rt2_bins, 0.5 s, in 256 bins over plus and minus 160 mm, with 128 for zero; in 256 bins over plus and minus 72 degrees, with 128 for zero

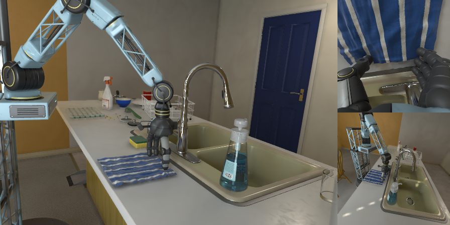R 627 -394 937, 0 1 -100, 1 100 1, 113, tips 0 -69 176, 30 67 178, 0 67 178, -30 67 178. Camera 341 -1307 1332, 32 93 -21, 95 -31 5

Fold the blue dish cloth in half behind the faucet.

0 122 126 158 128 129 128 97 128 137 127 128 120 128 128 122 128 128 121 128
